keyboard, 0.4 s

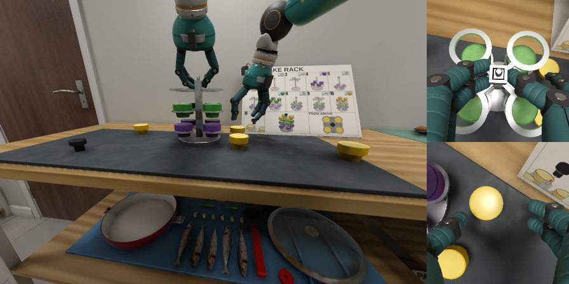R 107 55 470, -16 93 33, 89 0 45, 70, tips 0 -44 146, 12 42 147, -12 43 146. L -43 -40 429, -2 77 63, 100 2 0, 16, tips 0 17 146, 12 -16 147, -12 -16 147. Camera 142, 0 30 95, 100 0 0

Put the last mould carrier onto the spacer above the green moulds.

R> a20 f8 w7 L> a1 r3 z10 thumb 0 8 1 index 0 -7 1 middle 0 -8 1
